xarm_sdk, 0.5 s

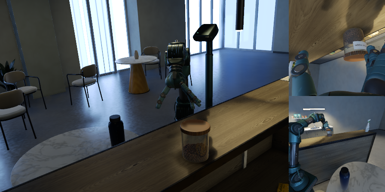R 670 -28 1287, 54 -2 -84, 4 100 1, 126, tips 0 -76 145, 35 100 131, 12 74 147, -12 74 146, -35 100 131. Camera 1666 29 1671, -93 -18 -32, -16 98 -8
arm.set_servo_cartesian([669.8, -28.4, 1287.2, 179.4, 33.0, 177.2])
arm.set_gripper_position(850)
arm.move_thumb(0.0, -75.9, 144.5)
arm.move_index(34.5, 100.1, 131.4)
arm.move_middle(11.5, 74.2, 146.6)
arm.move_ring(-11.5, 73.7, 146.4)
arm.move_little(-34.5, 100.1, 131.4)

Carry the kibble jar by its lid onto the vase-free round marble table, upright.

arm.set_servo_cartesian([747.3, 43.0, 1319.7, 180.0, 37.5, 183.2])
arm.move_thumb(0.0, -75.5, 144.5)
arm.move_index(34.5, 104.0, 127.5)
arm.move_middle(11.5, 73.4, 146.7)
arm.move_ring(-11.5, 73.3, 146.7)
arm.move_little(-34.5, 104.0, 127.5)
